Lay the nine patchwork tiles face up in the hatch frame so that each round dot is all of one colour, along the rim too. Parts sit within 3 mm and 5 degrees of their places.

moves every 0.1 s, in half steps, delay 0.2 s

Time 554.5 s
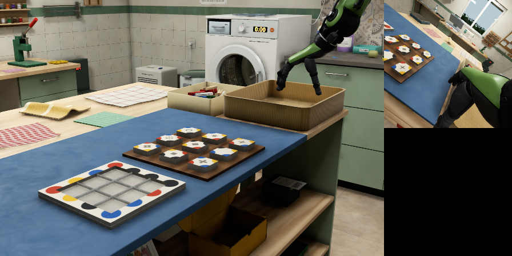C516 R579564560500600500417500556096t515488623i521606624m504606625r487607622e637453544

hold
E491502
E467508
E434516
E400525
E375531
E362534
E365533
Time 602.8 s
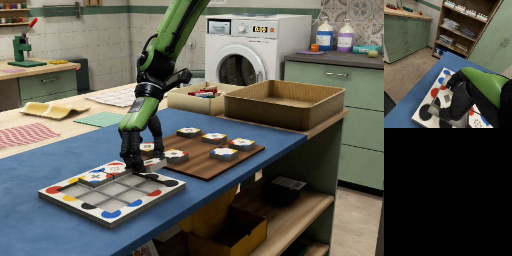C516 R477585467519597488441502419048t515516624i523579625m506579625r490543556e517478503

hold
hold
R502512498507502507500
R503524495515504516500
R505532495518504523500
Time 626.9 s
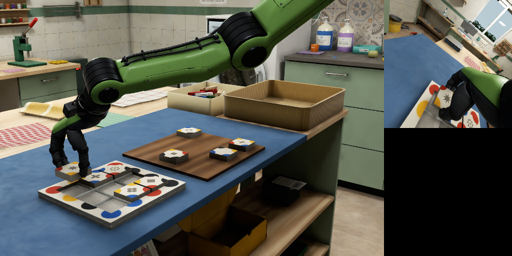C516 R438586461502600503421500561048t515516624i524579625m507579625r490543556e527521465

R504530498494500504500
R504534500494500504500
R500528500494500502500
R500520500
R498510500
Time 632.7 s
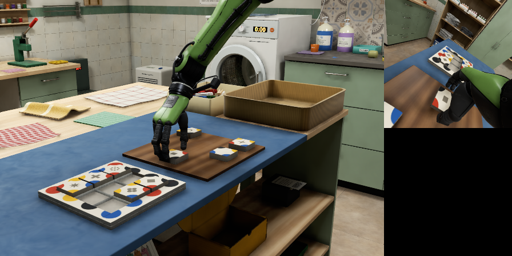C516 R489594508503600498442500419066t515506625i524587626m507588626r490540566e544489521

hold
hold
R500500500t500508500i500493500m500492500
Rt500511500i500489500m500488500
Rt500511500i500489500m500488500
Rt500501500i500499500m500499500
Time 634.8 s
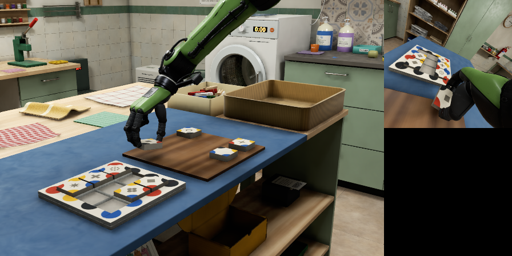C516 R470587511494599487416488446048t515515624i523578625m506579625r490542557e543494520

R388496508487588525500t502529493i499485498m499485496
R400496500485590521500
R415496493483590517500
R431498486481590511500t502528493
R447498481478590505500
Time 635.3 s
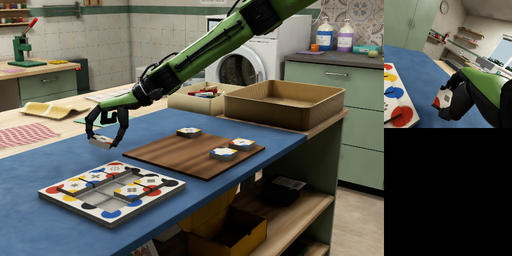C516 R442586513466594490407468520048t515515625i524578625m506578625r490543556e543508512

R464498474476590499500
R482496473476590493500
R504498468473590487500
R524500461473588481500
R543504447473586476500
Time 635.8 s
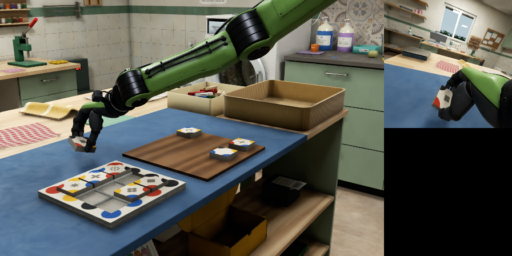C516 R432587508462593501451479585048t515515624i524578626m506578625r490543556e533520491

R560504435472584472500
R576502422476582467500
R589498411480576465500
R593494409488568465500
R589490415496560468500
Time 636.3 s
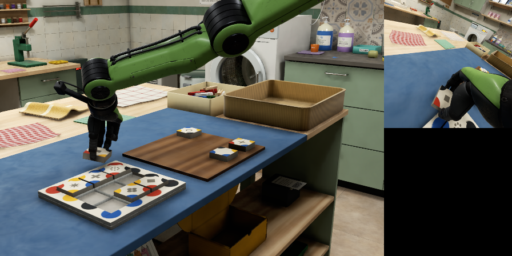C516 R446588493485599499522505598048t515515624i524578626m506578625r490543556e519515467

R574486432501546474500
R553486451501532480500
R534490470501518486500
hold
hold
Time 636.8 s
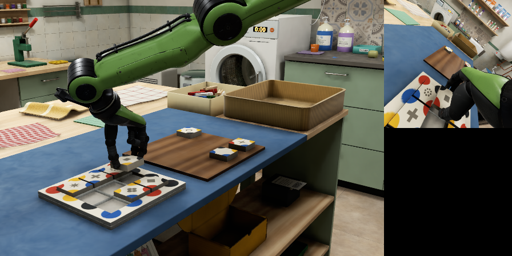C516 R466586475507600498561497579048t515515624i524578626m506578625r490543556e514507453

R502498500
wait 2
R502514502500500502500
R502528502500498506500
R504534502500498508500
R502530500500500508500
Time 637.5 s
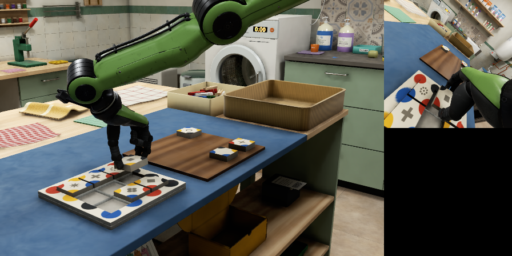C516 R467588475507600498561497579048t515515624i524578626m506578625r490543556e514507452

R504524500502500506500
R502514500502500504500
R500508502
hold
hold
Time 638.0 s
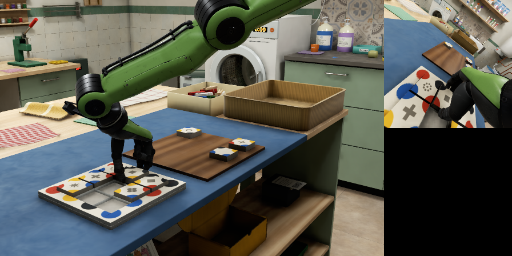C516 R467594475501600500561499579048t515515624i524578626m506578625r490543556e515509451

R500498500t501527494i498486498m500486497
Rt501521496i499490498m500490497
Rt500507499i500496499m500496499
Rt500499500i500501500m500501500
Rt500498500i500502500m500502500
R500500498t500498500i500503500m500503500
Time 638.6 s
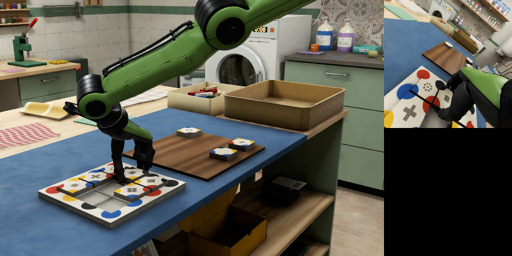C516 R467594475501600500561500579050t515514624i524579625m506579625r490543556e515509451

Rt500497500i500504500m500504500
Rt500492500i500508500m500507500r500498504
R500500500t500494500i500506500r500499505
Ri500503500r500499505
Rr500499505
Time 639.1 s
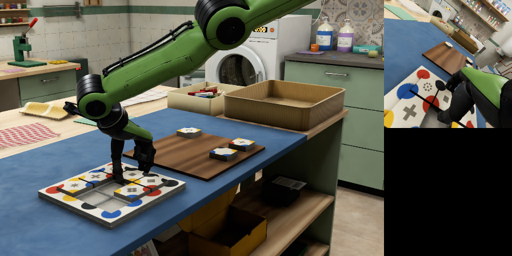C516 R467594475501600500561500579063t515507624i524586625m507586625r490542558e515509451

R500498500r500499504
R500490500500500498500t500501500r500499504
R498478498498500494500
R499472484500500492500
R500474466502500494500
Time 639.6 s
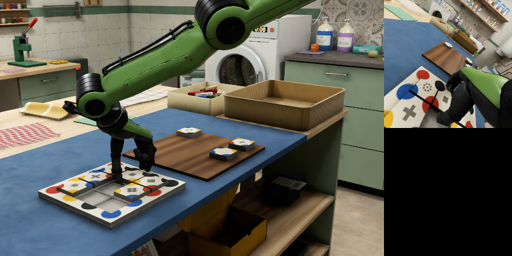C516 R467593475502600499561499579067t515506624i524587625m507588625r490540565e515509451

R505484446506498496500
R506490434506498500500
R510494437506498502500
R509494453
R507498476
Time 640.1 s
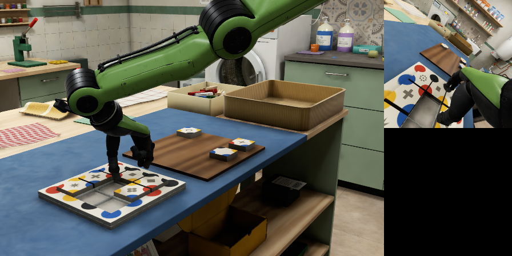C516 R468588462505600503560494580066t515506624i524587625m507588625r490540566e518515449

R502500492500500500500
hold
hold
hold
B494500500
B483500500
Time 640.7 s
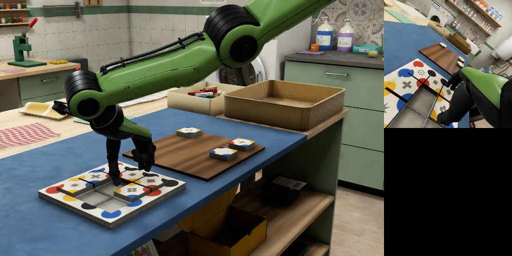C516 R469588459505600504560494580066t515506624i524587625m507588625r490540566e519517448

B470500500
B459500499
B449500499
B441500499
B435500500
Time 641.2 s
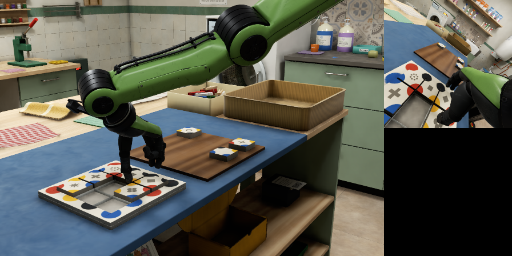C516 R476588466505600504560494580066t515506624i524587625m507588625r490540566e527517455

B432500500
B431500500
B433500499
B437500499
B443500500
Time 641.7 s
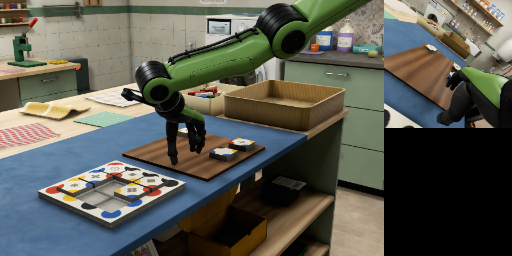C516 R499587490505600504560494580066t515506624i524587625m507588625r490540566e550517479

B451500500
B462500500
B474500500
B486500500
hold
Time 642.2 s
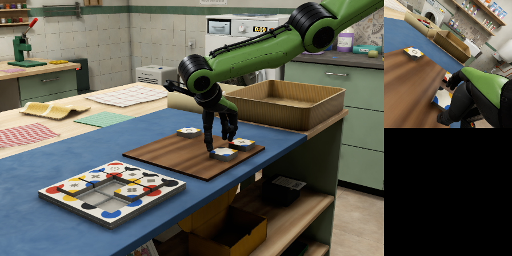C516 R519587511505600503560494580066t515506624i524587625m507588625r490540566e570516499

hold
hold
hold
hold
R500510500496500500500
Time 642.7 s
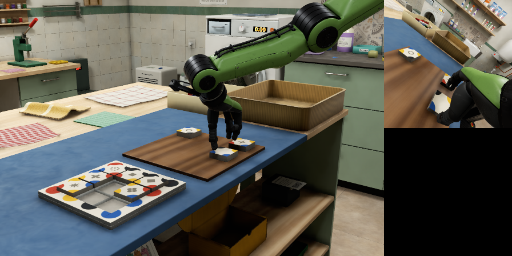C516 R521588512505600504560494580066t515506624i524587625m507588625r490540566e572516501

R500522496494500500500
R500528496494500502500
R500528498496498504500
R502522500
R502516500498500504500
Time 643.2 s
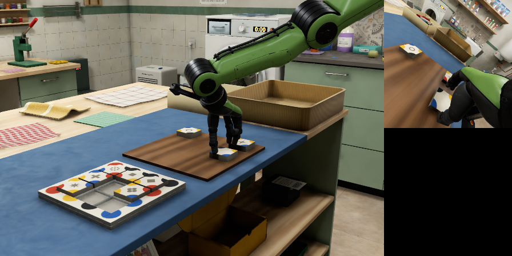C516 R521591512505600501560497580066t515506624i524587625m507588625r490540566e571514499

hold
hold
hold
R500500500
Rt500504500i500496500m500496500
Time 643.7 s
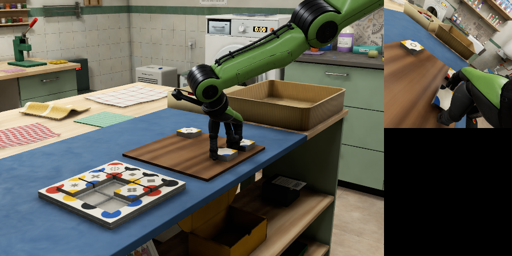C516 R521595512502600499560499580066t515506624i524587625m507588625r490540566e571514498

Rt500512500i500488500m500488500
Rt500512500i500488500m500488500
Rt501500500i499500500m499500500
Rt501509499i499498500m500498499r500500499
Rt502522497i499491499m500492498r500500497
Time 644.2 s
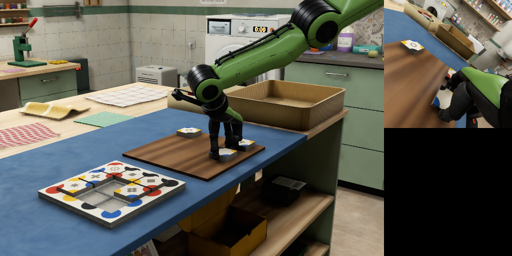C516 R521595512502600499559499580051t515513625i524579626m507579626r490540566e571514498

Rt502532493i499484498m500485496
Rt502529493i499484497r500500497
R500498500t502531492i499481497m499482496r500500497
R500488500500500498500
R496476500500498496500r500500497
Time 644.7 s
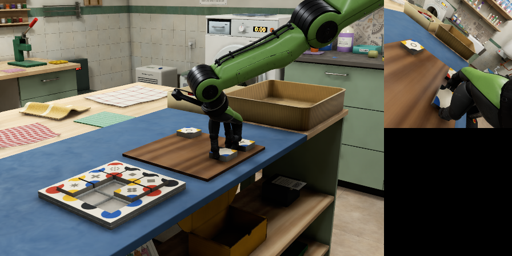C516 R521595512502600499559499580048t515516624i524579626m506579625r490540562e571514498

R492464502500494494500
R486460509500486494500i499484497m500484496r500501497
R471468522494466496500t502530492m500485496
R456484535488446501500t502529493i499485497r500501498
R441494545486428503500m499486496r500501498
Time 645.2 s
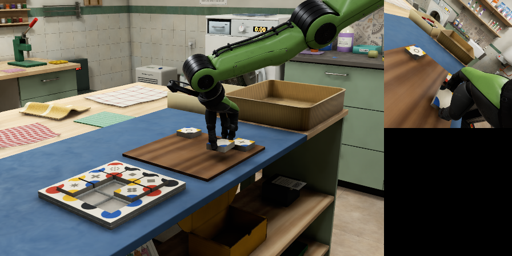C516 R519588513506600499553498585048t515515625i524578626m507578626r490541558e571515501

R433498548490414505500t502528493i498486497
R429498546496408504500r500501499
R430498540500408506500
R438496532506416506500
R447496525510426505500t502530493i499485498r500501500
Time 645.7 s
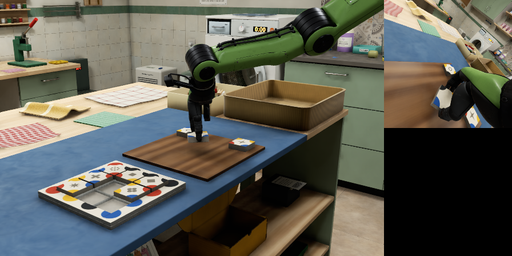C516 R503586524507600495486506599048t515515624i523578625m506578625r490542556e575520514

R463498516508446506500
R475498511506466506500
R488500503502484504500
R496500500
hold
